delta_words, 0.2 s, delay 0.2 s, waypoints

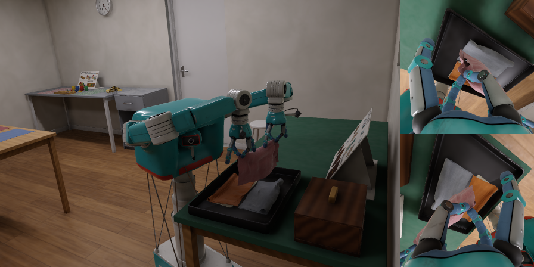R 120 422 1055, 0 100 -1, -68 1 73, 0, tips 0 -4 119, 76 0 122, 0 9 118, -75 0 121. L 282 423 1197, -1 100 0, 69 1 -72, 0, tips 0 0 120, 75 0 122, 0 -11 120, -76 0 121. Base. Camera 635, -2 29 96, 100 8 0

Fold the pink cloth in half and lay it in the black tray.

R left 2 down 2 near 1 ccw 1t500523480i500500500m500470473r500500500 L left 7 down 2 away 4 tipaway 0t500474476i501500500m500534469 B500500500
